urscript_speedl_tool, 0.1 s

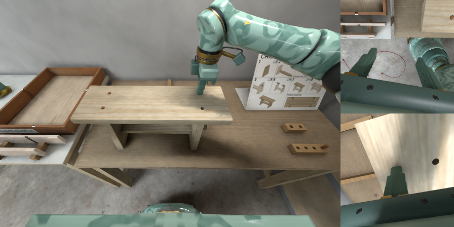R 110 310 348, 1 100 0, -1 0 -100, 0. L -404 168 213, 0 100 2, 97 0 -23, 77. Base. Head 0 52. Camera 1329, 0 79 61, 100 0 0

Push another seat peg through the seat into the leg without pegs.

speedl(in_tool([0.000, 0.000, 0.000, 0.00, 0.00, 0.00]), a=5) # right
rq_move(255) # right
speedl(in_tool([0.000, 0.000, 0.000, 0.00, 0.00, 0.00]), a=5) # left
rq_move(77) # left
set_base([0.000, 0.000, 0.00])
set_head([0.00, 0.00])
